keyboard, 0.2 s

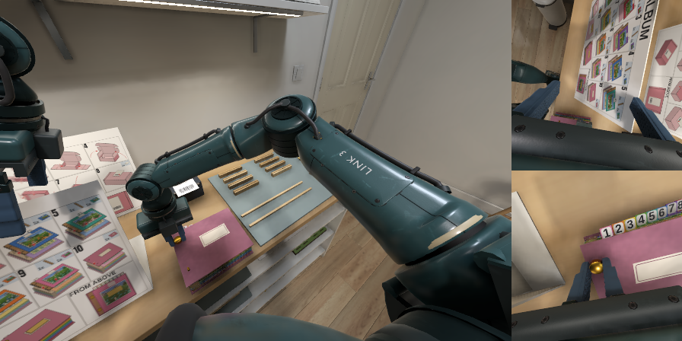R -219 438 262, 0 100 0, 85 0 52, 19. L -350 193 180, -30 93 -21, -56 0 83, 108. Base. Camera 509, 0 61 80, 100 0 0

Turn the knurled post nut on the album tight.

R> a1 e23 x7
